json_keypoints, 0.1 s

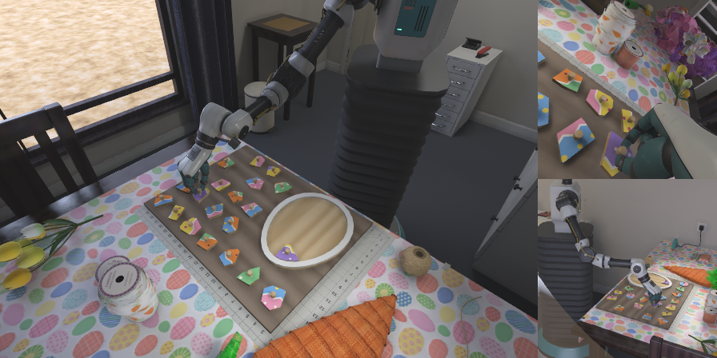R 543 -505 71, 1 0 -100, 90 -44 0, 1, tips 15 36 125, 16 59 126, 6 44 70, -10 41 62, -21 40 56. Base. Camera 1112 -89 723, -70 -24 -67, -32 95 0
{"arm": {"points": [542.6, -505.6, 190.9, 533.9, -500.6, 70.9, 552.5, -509.6, 71.0], "thumb": [14.8, 35.9, 124.8], "index": [15.6, 59.4, 125.6], "middle": [6.5, 43.8, 69.9], "ring": [-9.8, 40.9, 62.3], "little": [-21.5, 39.5, 56.4]}, "base": [0.0, 0.0, 0.000]}

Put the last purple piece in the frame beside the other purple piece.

{"arm": {"points": [557.7, -459.6, 213.0, 548.4, -454.7, 93.1, 566.2, -463.8, 93.0], "thumb": [15.0, 40.7, 123.6], "index": [15.8, 54.9, 124.4], "middle": [6.4, 43.6, 69.3], "ring": [-9.8, 41.2, 62.2], "little": [-21.3, 39.5, 56.1]}, "base": [0.1, -0.2, 0.000]}
